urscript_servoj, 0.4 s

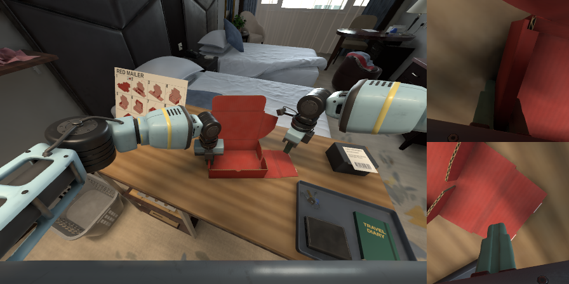R joints 129 44 -119 90 100 -71 -5, 547 -293 97, -1 0 -100, 73 -69 0, 0. L joints 108 8 -102 71 87 -75 64, 546 16 16, 0 -1 -100, 1 -100 1, 9. Torso joints 421. Base. Head 0 47. Camera 184 0 529, 68 0 -73, 0 -100 0
servoj([2.2444, 0.7728, -2.0734, 1.5791, 1.7479, -1.2445, -0.0793]) # right
rq_move(255) # right
servoj([1.8787, 0.1437, -1.7855, 1.2383, 1.5240, -1.3012, 1.1248]) # left
rq_move(233) # left
set_torso([0.421])
set_base([0.000, 0.000, 0.0000])
set_head([0.0000, 0.8193])

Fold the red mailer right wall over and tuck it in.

servoj([2.2004, 0.8220, -2.1070, 1.5301, 1.7266, -1.1975, 0.2519]) # right
servoj([1.8628, 0.1402, -1.7909, 1.2189, 1.5218, -1.2914, 1.1163]) # left
rq_move(237) # left
set_base([0.000, 0.000, -0.0001])
